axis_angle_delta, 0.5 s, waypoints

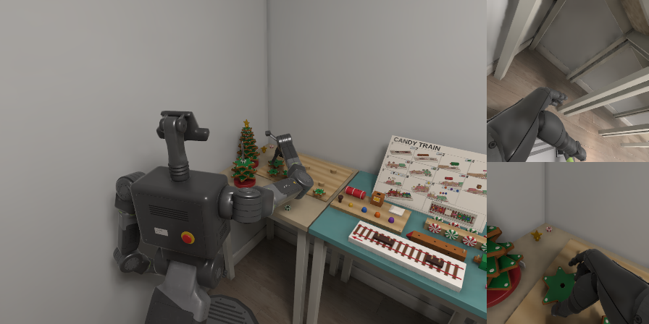R 724 -172 917, 10 40 -91, 97 -25 0, 59, tips 15 -4 125, 15 97 126, 6 43 74, -10 40 66, -21 39 60. L 180 0 493, -18 -96 -22, -94 10 33, 96, tips 15 12 123, 21 -106 124, 4 -106 125, -13 -107 122, -28 -104 102. Base. Camera -620 -468 1670, 82 31 -49, 32 -95 -6

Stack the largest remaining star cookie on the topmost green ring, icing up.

right position: 0.0 0.0 -3.0; rotation: 0.15 0.68 0.72 0.2; gripper: 5.9; thumb: 0.0 0.0 0.0; middle: 0.0 0.1 -0.1; ring: 0.0 0.0 -0.1; little: 0.0 0.0 0.0
left position: 0.0 0.0 0.0; thumb: 0.0 0.0 0.0
base: 0.0 0.0 0.0
